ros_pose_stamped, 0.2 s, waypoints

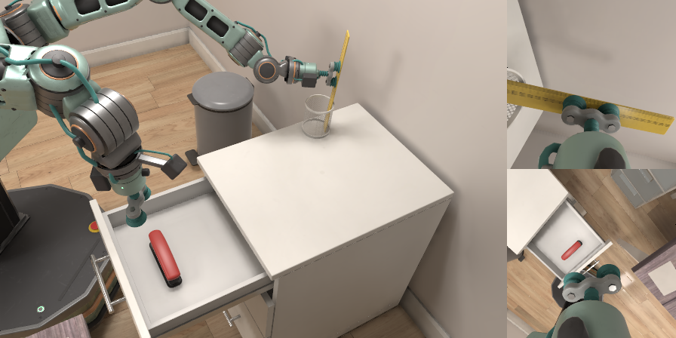R 602 -192 431, 5 10 -99, 29 -95 -8, 40. L 831 469 303, 96 28 -5, 5 2 100, 0. Camera 903 -611 1027, -18 67 -72, 96 29 3
right_pose: {position: {x: 0.6016, y: -0.1920, z: 0.4312}, orientation: {x: -0.988, y: -0.144, z: -0.033, w: 0.044}}
right_gripper: {position: 0.0400}
left_pose: {position: {x: 0.8310, y: 0.4686, z: 0.3034}, orientation: {x: 0.434, y: 0.581, z: 0.549, w: 0.415}}
left_gripper: {position: 0.0000}

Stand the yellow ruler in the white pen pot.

right_pose: {position: {x: 0.6019, y: -0.1917, z: 0.4311}, orientation: {x: -0.988, y: -0.144, z: -0.033, w: 0.044}}
left_pose: {position: {x: 0.8307, y: 0.4689, z: 0.3033}, orientation: {x: 0.434, y: 0.581, z: 0.549, w: 0.415}}
left_gripper: {position: 0.0400}
